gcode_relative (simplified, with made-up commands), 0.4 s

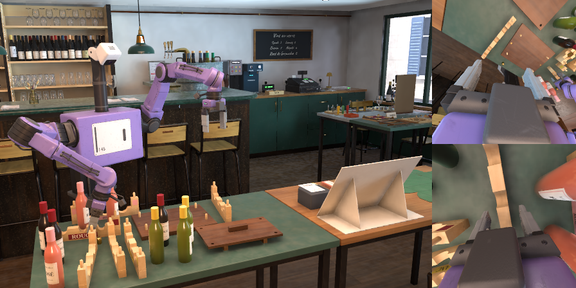R 345 -250 845, -19 -28 -94, -84 54 0, 64. L 555 242 1199, 0 0 -100, 0 -100 0, 94. Base. Camera 1741 -942 1507, -69 69 -22, 71 70 -2

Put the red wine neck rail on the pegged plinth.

T1 G91 G1 X0.0 Y0.0 Z-0.2
